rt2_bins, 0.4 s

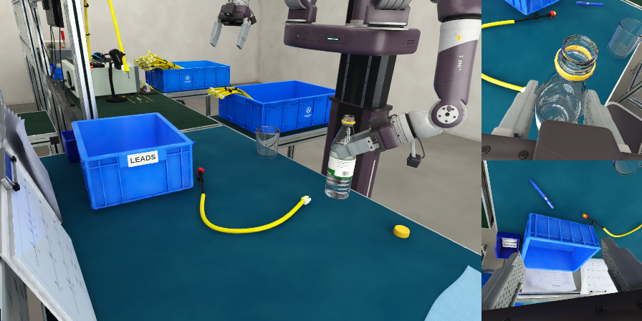R 413 -153 350, 46 21 -86, -43 90 -1, 94. L 385 355 141, 43 -74 -51, -87 -50 -1, 58. Camera 1021 817 425, -53 -75 -40, -83 56 3

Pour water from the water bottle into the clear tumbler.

0 128 128 128 128 128 128 0 127 128 146 128 128 128 134
